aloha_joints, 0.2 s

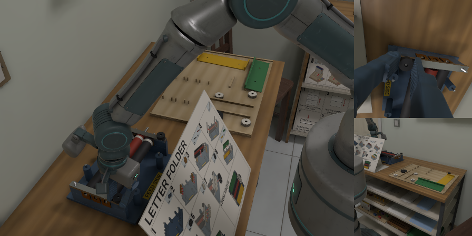R joints -28 46 95 -10 32 132, 592 268 95, 15 -2 -99, 98 -12 16, 25. Torso joints 245. Base. Camera 228 718 816, 29 -70 -65, -93 -36 -3
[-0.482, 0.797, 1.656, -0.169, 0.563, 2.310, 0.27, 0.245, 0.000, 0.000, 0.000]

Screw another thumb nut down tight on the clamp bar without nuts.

[-0.495, 0.811, 1.634, -0.241, 0.618, 2.752, 0.00, 0.245, 0.000, 0.000, 0.000]
